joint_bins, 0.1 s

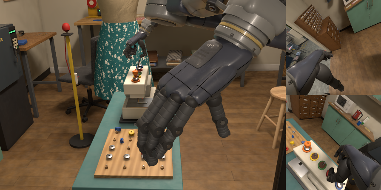R joints 84 78 -79 53 106 -70 -47, 458 -582 272, -3 13 -99, 98 22 0, 24, tips 17 20 106, 17 74 108, 6 43 73, -10 40 64, -22 39 56. L joints -3 105 73 106 -72 -99 -83, 378 469 452, 0 0 -100, -96 -29 0, 96, tips 15 12 123, 21 -106 124, 4 -106 125, -13 -107 122, -28 -104 102. Torso joints 672. Base. Camera 437 805 661, 0 -92 -39, -100 2 -4

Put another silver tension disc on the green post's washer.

129 128 123 145 125 136 144 64 128 128 128 128 128 128 128 128 128 128 128 128 129 128 129 128 128 128 128 128 128 128 255 128 128 128 128 128 128 128 128 128 128 128 128 128 128 128 127 128 128 128
